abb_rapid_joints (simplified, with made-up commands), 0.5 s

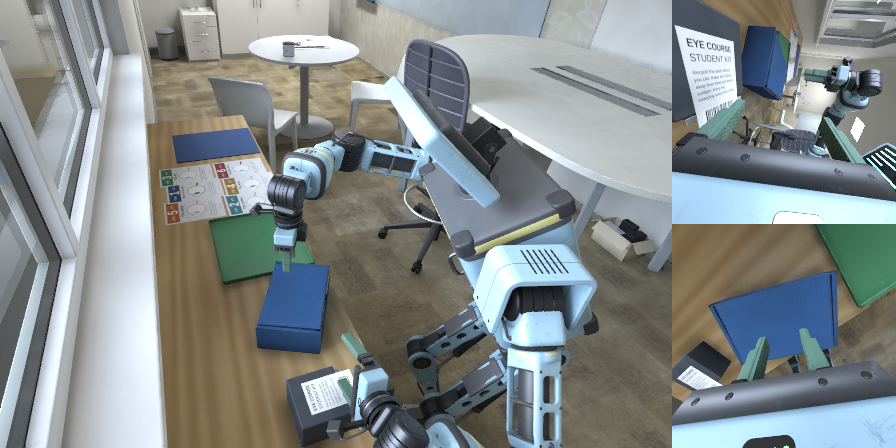R joints 131 8 -91 72 100 -94 74, 557 -6 184, 0 0 -100, -17 -99 0, 44. L joints 29 44 20 117 115 -76 31, 436 293 168, 34 -91 -23, -5 -26 97, 104. Torso joints 370. Base. Camera 527 814 899, -8 -80 -59, -100 7 5
T_ROB_R: MoveAbsJ [130.8,8.1,-90.7,72.1,100.2,-94.1,73.9], v10, fine, tool0;
T_ROB_R: g_MoveTo 43.7;
T_ROB_L: MoveAbsJ [29.0,43.7,20.4,117.4,114.5,-75.8,31.4], v10, fine, tool0;
T_ROB_L: g_MoveTo 103.9;
Set_torso [369.8];
Set_base [0.0,0.0,0.0];

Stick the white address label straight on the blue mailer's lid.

T_ROB_R: MoveAbsJ [130.7,8.1,-90.8,72.2,100.0,-94.0,74.0], v10, fine, tool0;
T_ROB_L: MoveAbsJ [11.1,34.1,37.6,122.1,115.7,-73.2,33.1], v150, fine, tool0;
Set_base [0.1,-0.2,0.0];
